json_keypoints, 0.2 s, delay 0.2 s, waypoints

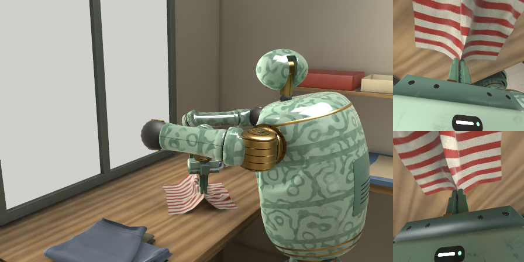R 607 -180 85, 1 0 -100, 75 66 0, 2. L 433 12 85, 0 0 -100, -74 -67 1, 3. Base. Camera -345 1243 685, 53 -81 -25, -84 -55 -1
{"right": {"points": [606.6, -179.8, 204.7, 598.8, -187.2, 84.7, 615.6, -172.4, 84.8]}, "left": {"points": [433.3, 12.2, 205.5, 424.4, 4.1, 85.5, 441.2, 19.4, 85.4]}, "base": [0.0, 0.0, 0.000]}

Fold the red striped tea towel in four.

{"right": {"points": [591.0, -189.1, 232.9, 584.1, -195.0, 112.8, 599.2, -181.9, 113.0]}, "left": {"points": [419.1, 7.9, 235.2, 410.0, -1.6, 115.3, 427.0, 15.8, 115.1]}, "base": [0.0, -0.1, 0.000]}
